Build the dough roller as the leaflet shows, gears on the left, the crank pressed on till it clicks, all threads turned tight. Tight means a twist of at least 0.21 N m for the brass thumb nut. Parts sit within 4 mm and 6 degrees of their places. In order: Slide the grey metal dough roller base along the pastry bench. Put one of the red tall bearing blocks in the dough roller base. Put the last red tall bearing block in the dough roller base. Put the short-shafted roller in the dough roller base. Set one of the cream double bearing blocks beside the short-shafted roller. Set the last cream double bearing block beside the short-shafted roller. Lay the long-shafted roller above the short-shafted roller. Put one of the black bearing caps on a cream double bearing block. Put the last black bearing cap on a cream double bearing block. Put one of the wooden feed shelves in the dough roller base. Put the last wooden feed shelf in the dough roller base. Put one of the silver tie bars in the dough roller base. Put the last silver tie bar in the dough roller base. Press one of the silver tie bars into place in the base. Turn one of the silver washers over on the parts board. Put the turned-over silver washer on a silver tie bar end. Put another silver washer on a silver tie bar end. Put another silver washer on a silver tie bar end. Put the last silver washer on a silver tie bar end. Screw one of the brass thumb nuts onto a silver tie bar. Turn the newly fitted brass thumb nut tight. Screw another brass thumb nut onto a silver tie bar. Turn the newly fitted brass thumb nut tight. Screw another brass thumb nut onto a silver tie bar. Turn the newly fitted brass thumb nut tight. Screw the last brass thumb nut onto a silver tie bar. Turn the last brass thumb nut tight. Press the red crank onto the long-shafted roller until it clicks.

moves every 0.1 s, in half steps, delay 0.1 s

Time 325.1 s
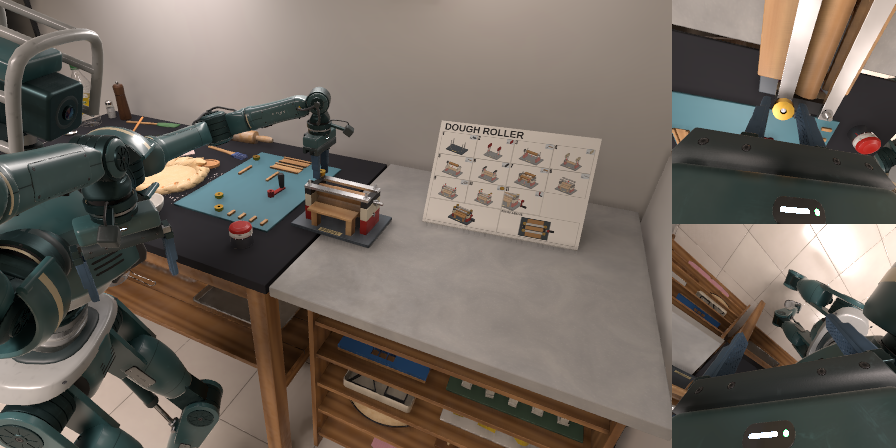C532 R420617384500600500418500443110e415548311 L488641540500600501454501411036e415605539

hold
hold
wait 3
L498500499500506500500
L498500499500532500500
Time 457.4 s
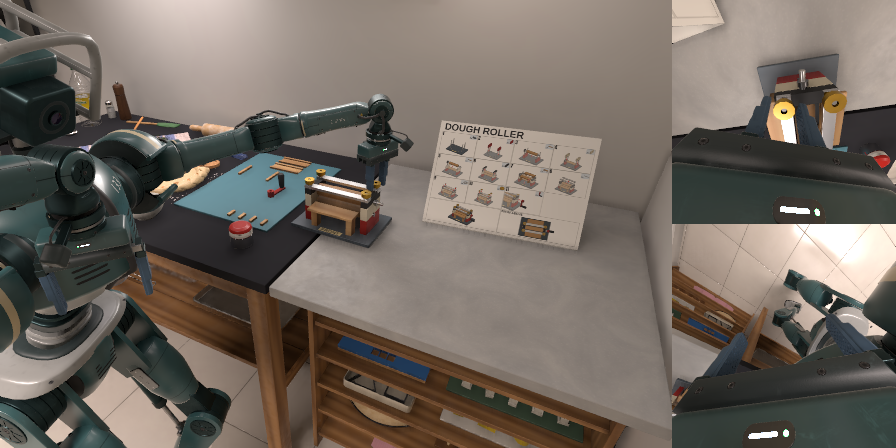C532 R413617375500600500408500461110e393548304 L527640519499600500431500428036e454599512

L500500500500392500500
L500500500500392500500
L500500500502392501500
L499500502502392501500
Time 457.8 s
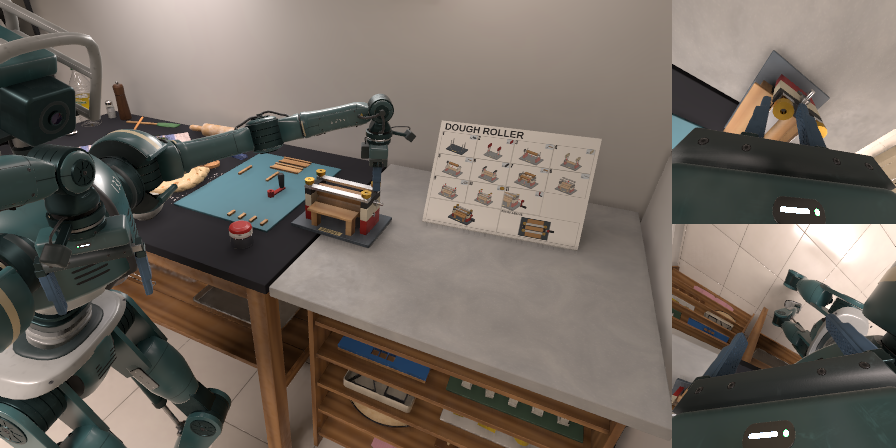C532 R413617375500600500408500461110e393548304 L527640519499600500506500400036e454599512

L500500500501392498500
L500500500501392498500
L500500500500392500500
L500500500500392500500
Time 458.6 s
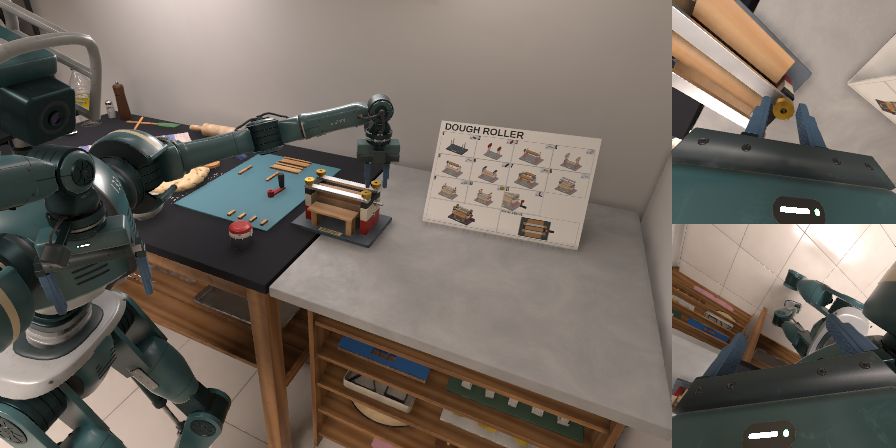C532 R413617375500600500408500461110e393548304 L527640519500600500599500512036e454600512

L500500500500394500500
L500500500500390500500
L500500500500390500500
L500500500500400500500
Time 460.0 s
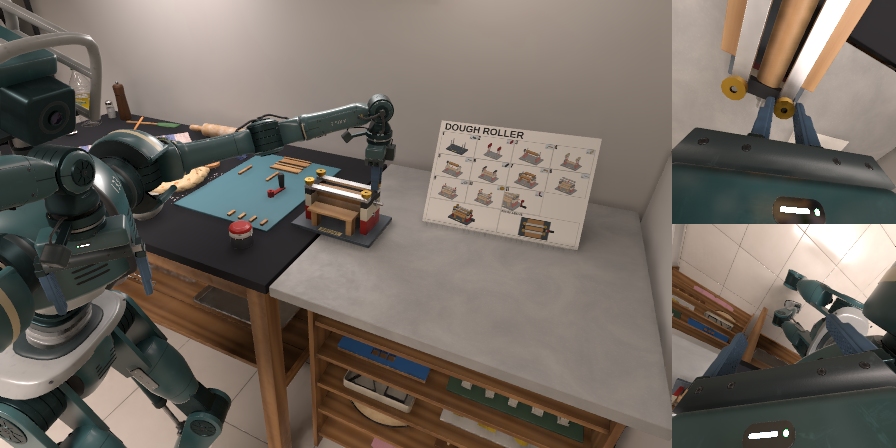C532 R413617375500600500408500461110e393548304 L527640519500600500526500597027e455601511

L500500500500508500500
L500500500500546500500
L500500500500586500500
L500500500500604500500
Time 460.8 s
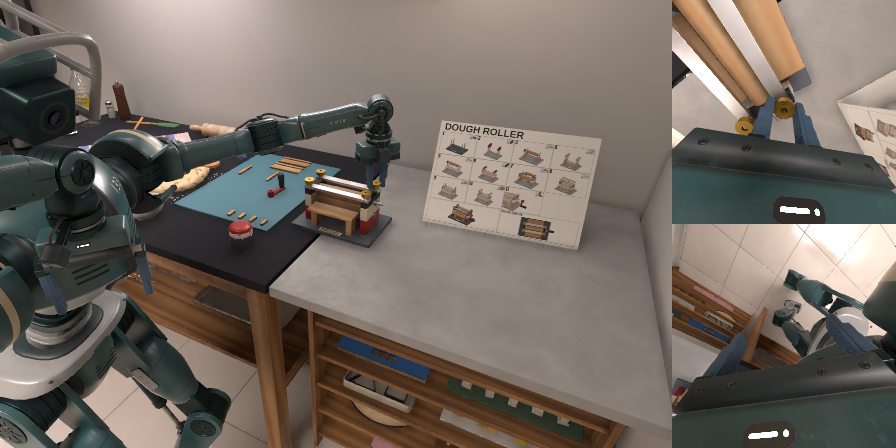C532 R413617375500600500408500461110e393548304 L527640519500600500597500526026e454601512

L502500501500608500500
L502500501500608500500
L502500501500608500500
L500500500500610500500
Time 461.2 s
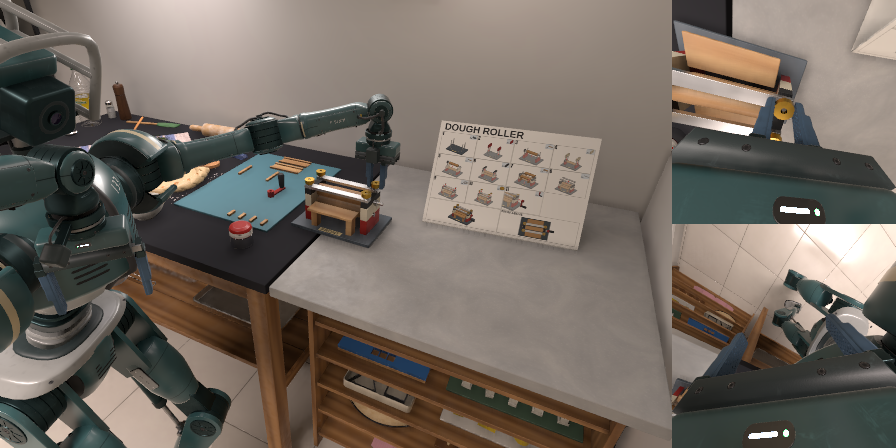C532 R413617375500600500408500461110e393548304 L527640520500600500586500449025e454600512

L500500500500610500500
L500500500500608500500
L500500500500608500500
L500500500500608500500
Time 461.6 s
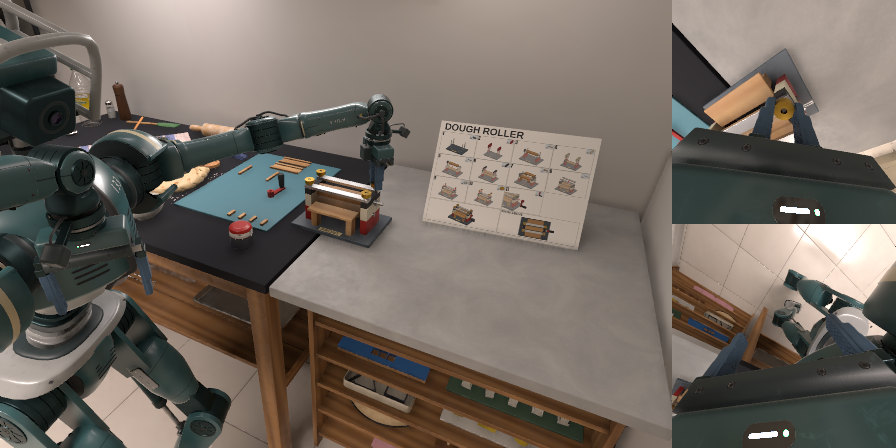C532 R413617375500600500408500461110e393548304 L527640520500600500531500405025e454600512

L500500500500608500500
L500500500500610500500
L500500500500608500500
L500500500500610500500
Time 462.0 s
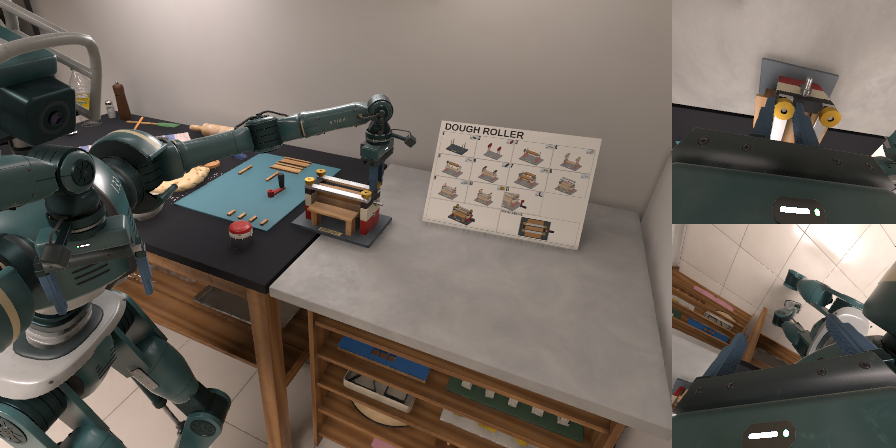C532 R413617375500600500408500461110e393548304 L527640520500600500444500417025e454599512

L500500500500608500500
L500500500500606500500
L500500500500608500500
L500500500500608500500
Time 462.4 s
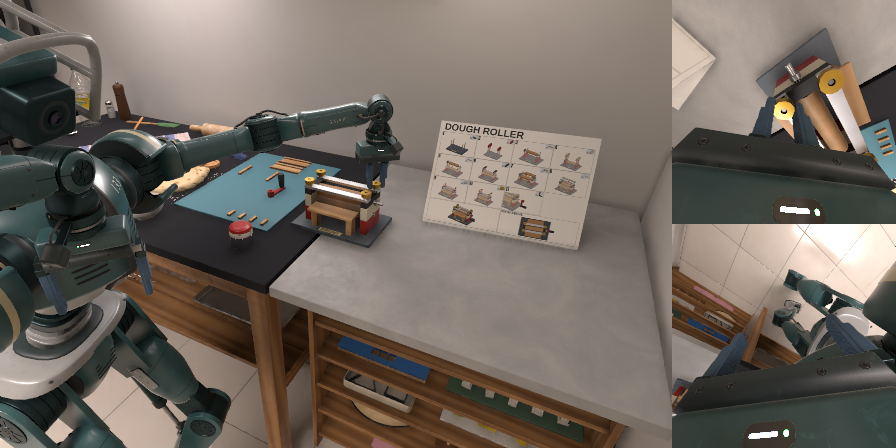C532 R413617375500600500408500461110e393548304 L527640519500600500401500484025e454599512

L500500500500608500500
L500500500500608500500
L502500501500608500500
L502500501500606500500
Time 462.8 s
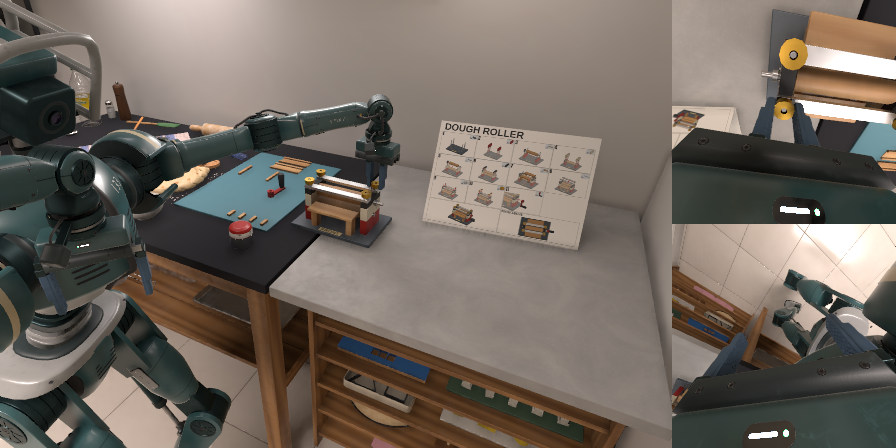C532 R413617375500600500408500461110e393548304 L527640519500600500420500560025e454599513

L502500501500602500500
L500500500500564500500
L500500500500524500500
hold
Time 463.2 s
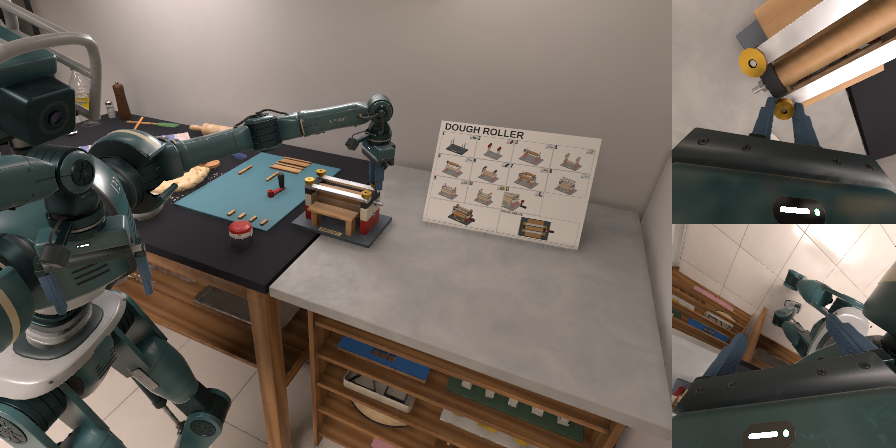C532 R413617375500600500408500461110e393548304 L527641520500600500467500594025e454598513

hold
L502500501500498500511
hold
hold
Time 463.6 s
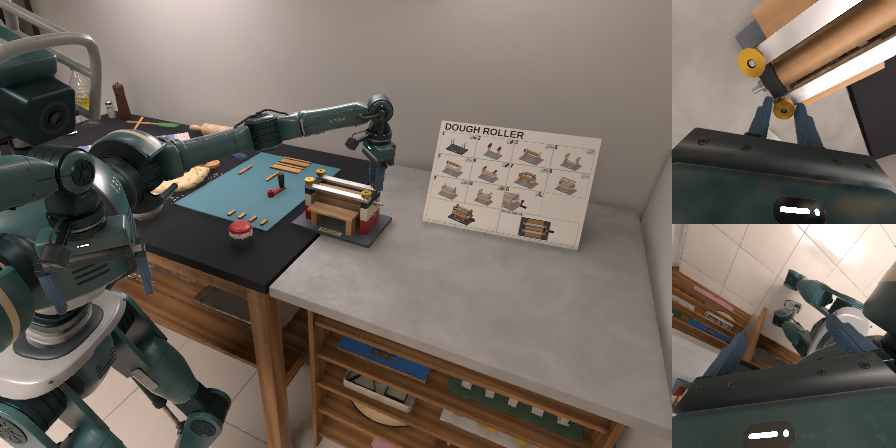C532 R413617375500600500408500461110e393548304 L527640520500600500467500594035e454598512

hold
L499500497500494500500
L499500497500456500500
L500500500500414500500
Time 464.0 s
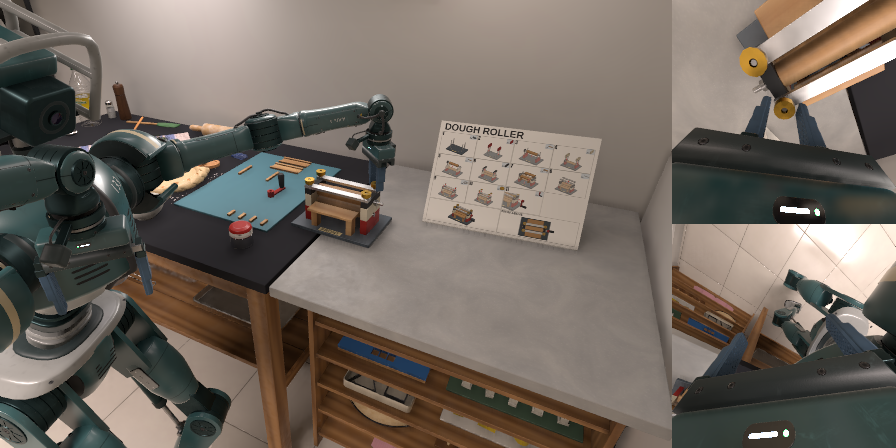C532 R413617375500600500408500461110e393548304 L527640519500600500462500592036e454598512

L499500502500394500500
L500500500500392500500
L500500500500392500500
L500500500500392500500
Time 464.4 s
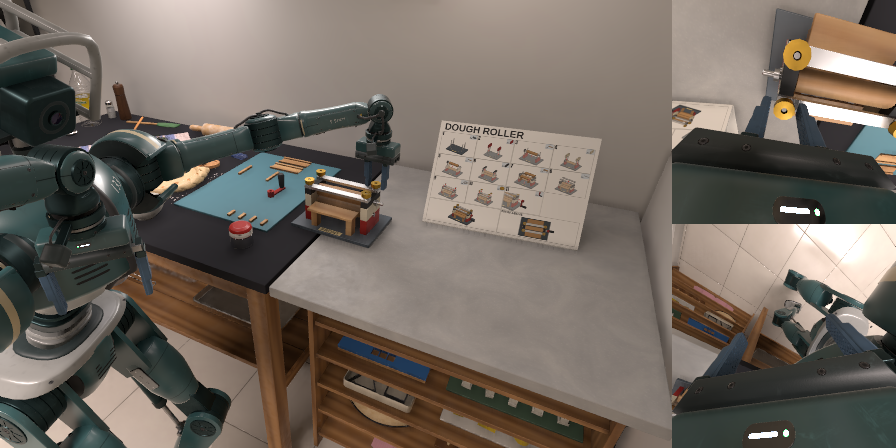C532 R413617375500600500408500461110e393548304 L527640519500600500412500548036e454599512

L500500500500390500500
L500500500500394500500
L500500500500392500500
L500500500500392500500
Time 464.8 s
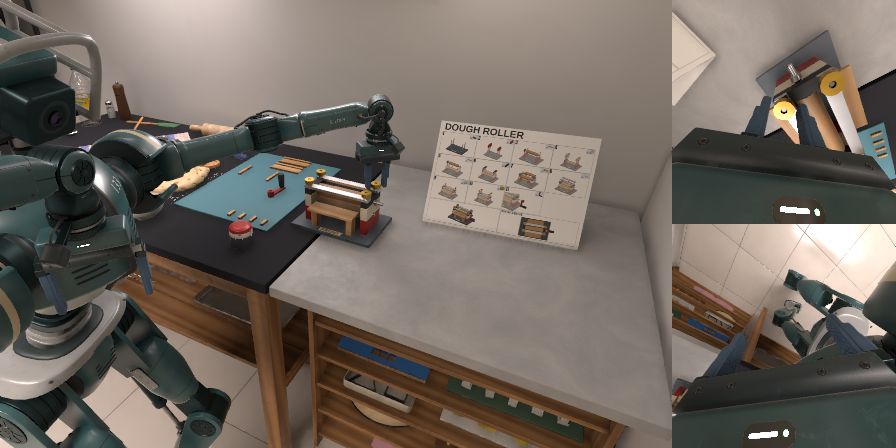C532 R413617375500600500408500461110e393548304 L527640520500600500408500461036e454599512

L500500500500390500500
L500500500500392500500
L500500500500394500500
L500500500502392501500
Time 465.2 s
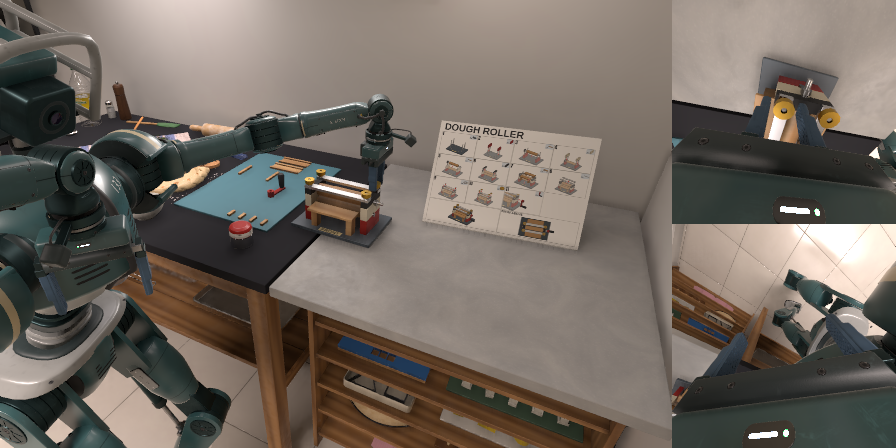C532 R413617375500600500408500461110e393548304 L527640520500600500466500406036e454599512

L500500500502392501500
L500500500500392500500
L500500500500392500500
L500500500500394500500
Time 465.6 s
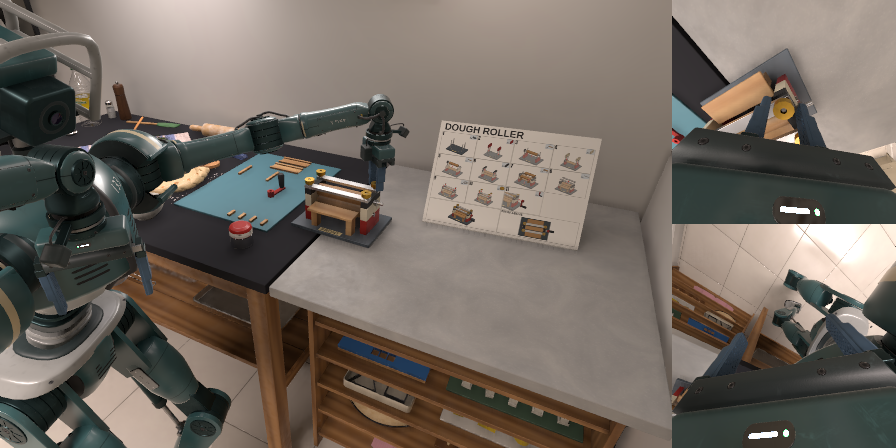C532 R413617375500600500408500461110e393548304 L527640520499600500545500411036e454600512

L501500498501392498500
L500498500501392498500
L499498502500392500500
L500500500499392502500
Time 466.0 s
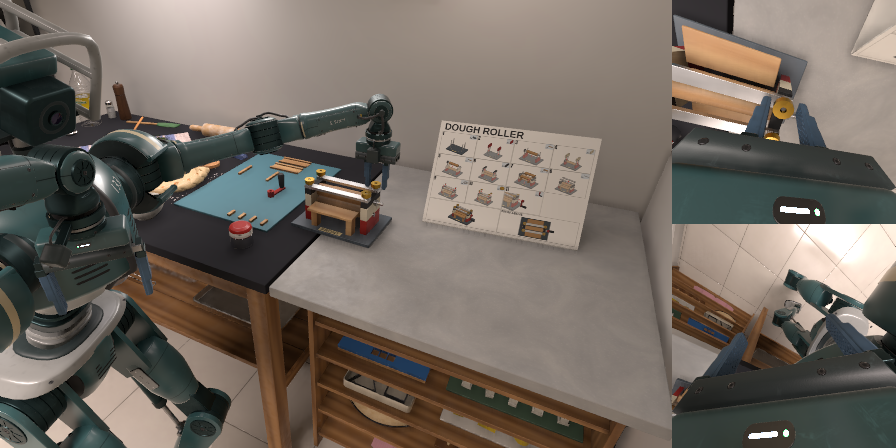C532 R413617375500600500408500461110e393548304 L527640519500600500596500470036e454600512

L501502498500390500500
L500500500500392500500
L499500502500392500500
L500500500500394500500
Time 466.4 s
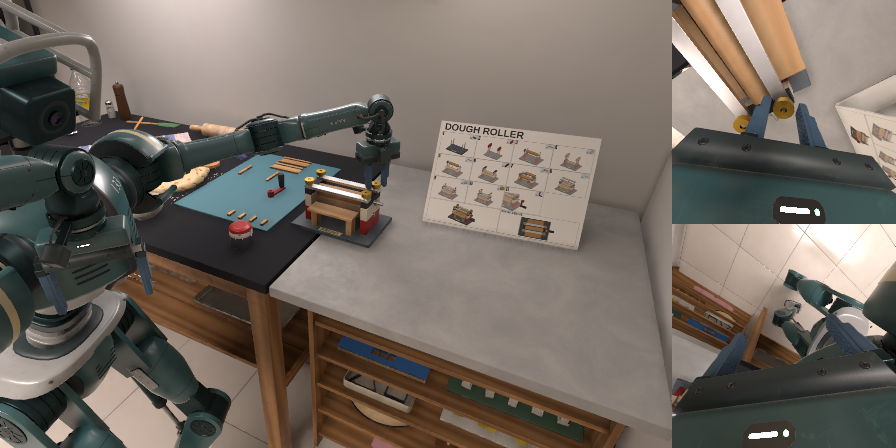C532 R413617375500600500408500461110e393548304 L527640520500600500587500550036e454601512

L501500498500394500500
L500500500500400500500
L500500500500436500500
L500500500500478500500
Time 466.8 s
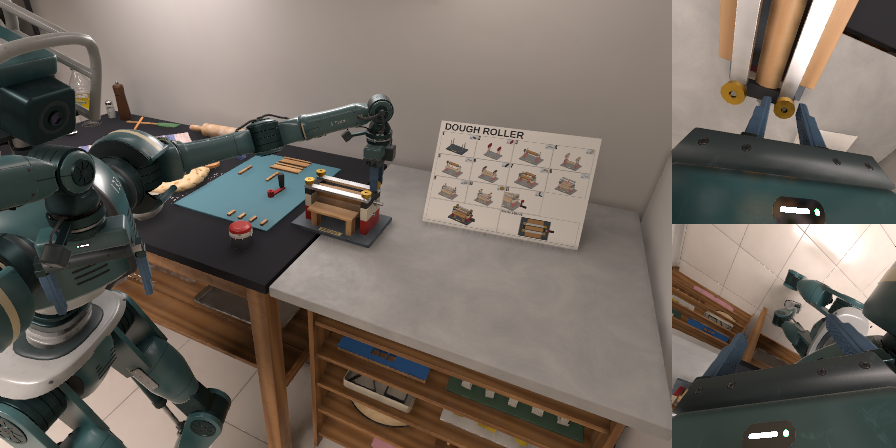C532 R413617375500600500408500461110e393548304 L527640519500600500530500595036e455601512

hold
hold
L499500502500500500464
hold
hold
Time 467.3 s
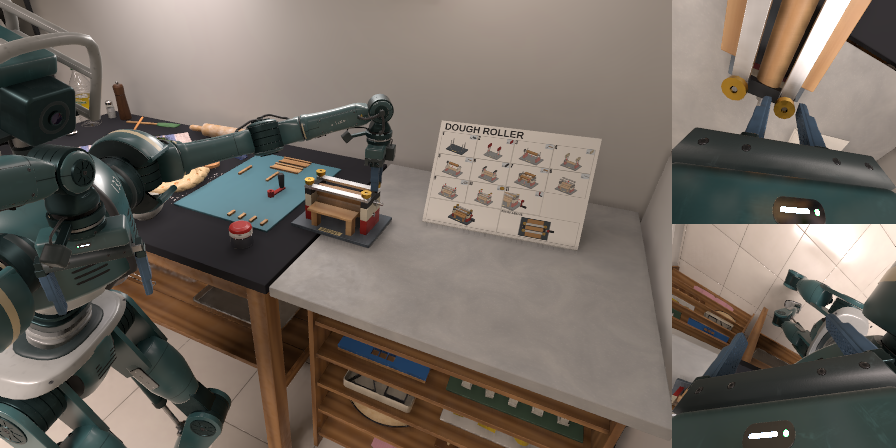C532 R413617375500600500408500461110e393548304 L527640519500600500526500596032e455601512

hold
L500500500500524500500
L500500500500566500500
L500500500500596500500
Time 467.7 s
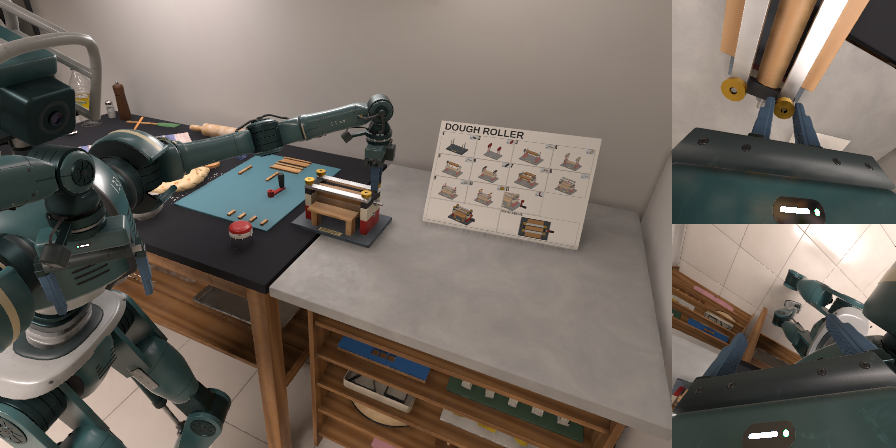C532 R413617375500600500408500461110e393548304 L527640519500600500528500596026e454601512

L500500500500604500500
L500500500500606500500
L500500500500606500500
L500500500500606500500
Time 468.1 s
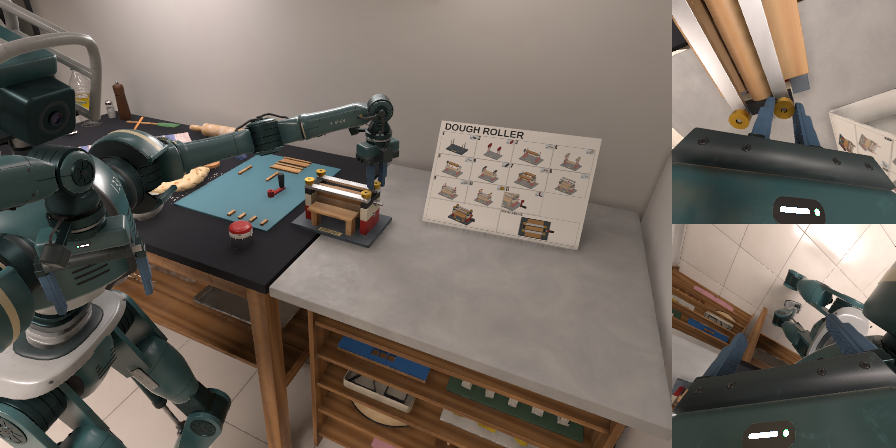C532 R413617375500600500408500461110e393548304 L527640519500600500584500555026e454601512

L500500500500608500500
L502500501500606500500
L502500501500606500500
L501500498500606500500
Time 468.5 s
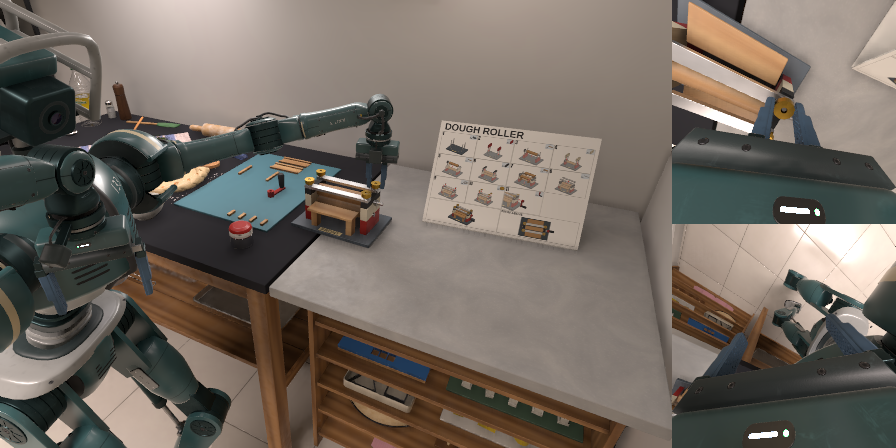C532 R413617375500600500408500461110e393548304 L527640520500600500595500469026e454600512

L500500500500606500500
L500500500500606500500
L500500500500606500500
L500500500500606500500
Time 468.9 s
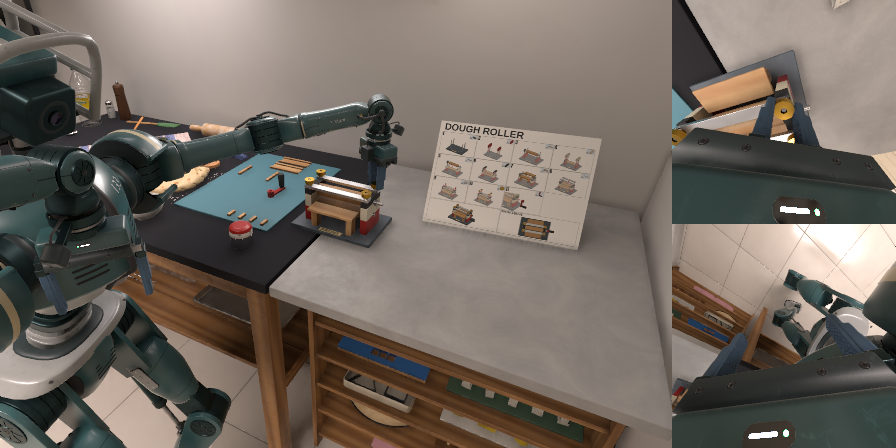C532 R413617375500600500408500461110e393548304 L527640520500600500545500411025e454600512

L500500500500606500500
L500500500500606500500
L500500500500606500500
L500500500500608500500
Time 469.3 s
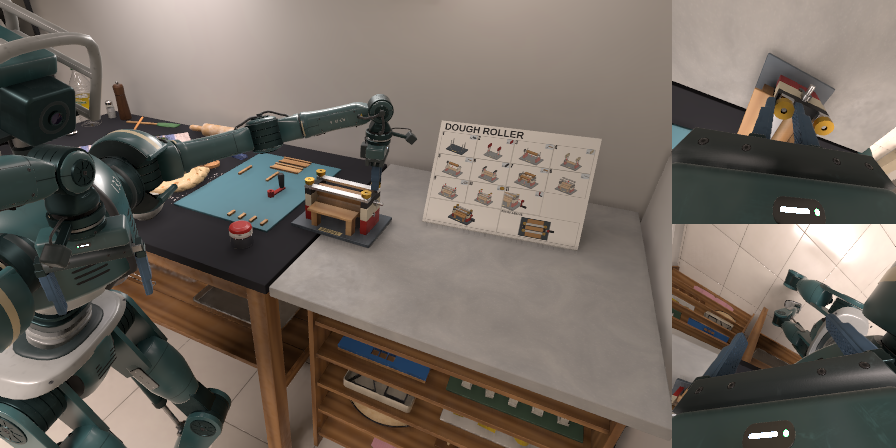C532 R413617375500600500408500461110e393548304 L527640519500600500467500405025e454599512

L500500500500608500500
L500500500500606500500
L500500500500608500500
L500500500500606500500
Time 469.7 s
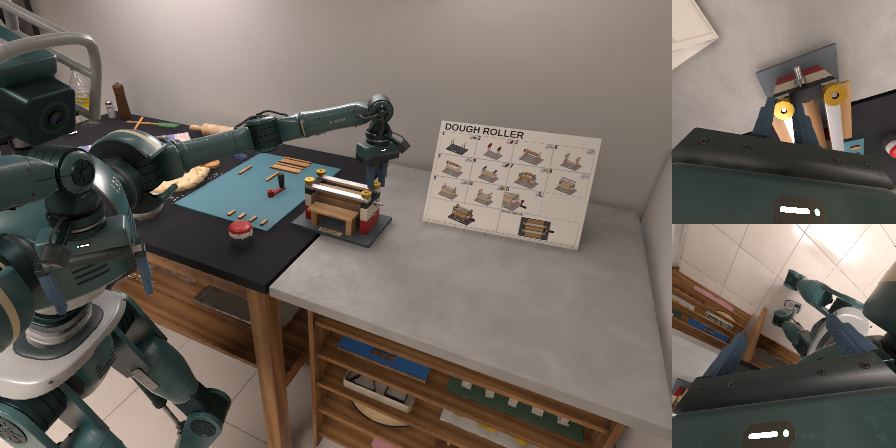C532 R413617375500600500408500461110e393548304 L527640519500600500409500458025e454599512

L500500500500608500500
L502500501500606500500
L502500501500608500500
L502500501500588500500
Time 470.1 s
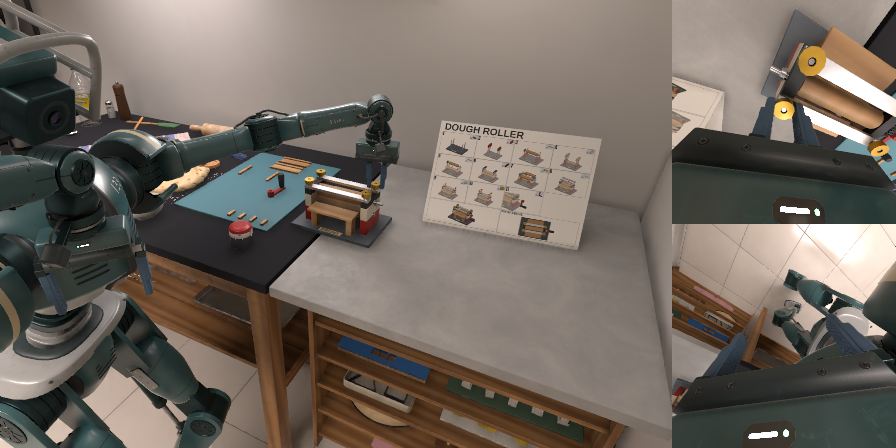C532 R413617375500600500408500461110e393548304 L527640519500600500403500524025e454599512

L501500498500544500500
L499500497500514500500
hold
hold
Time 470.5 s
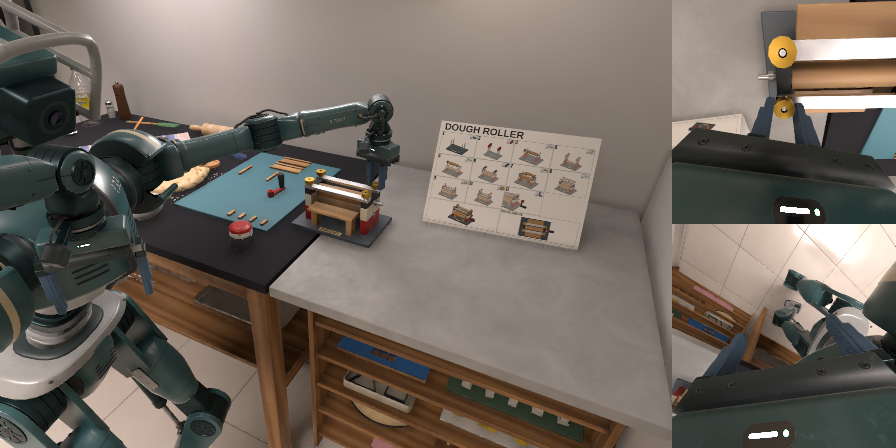C532 R413617375500600500408500461110e393548304 L527640520500600500425500567027e454598512

hold
L501500498500506500500
L501500498500532500500
L501500498500554500500
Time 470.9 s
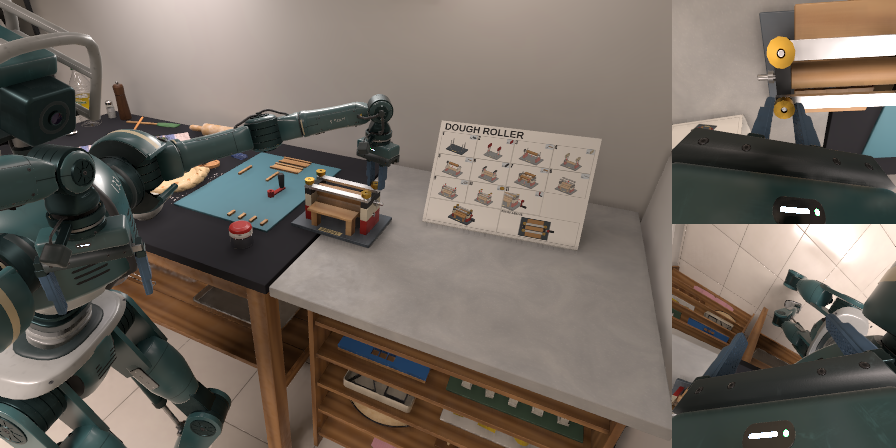C532 R413617375500600500408500461110e393548304 L527640520500600501429500570027e454598512

L500500500500542500500
hold
hold
hold
